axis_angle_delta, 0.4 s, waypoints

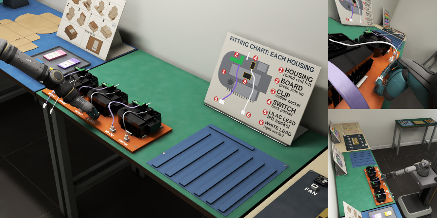R 577 -101 21, 39 -1 -92, 7 -100 4, 1, tips 17 28 91, 16 47 92, 6 38 53. Base. Camera -292 -1432 1079, 57 61 -55, 73 -69 -1

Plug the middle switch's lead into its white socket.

position: 0.1 0.1 0.0; rotation: 0.38 0.63 -0.68 0.1; gripper: 0.1; thumb: 0.0 -0.1 0.0; index: 0.0 0.1 0.0; middle: 0.0 0.0 0.0
base: 0.0 0.0 0.0
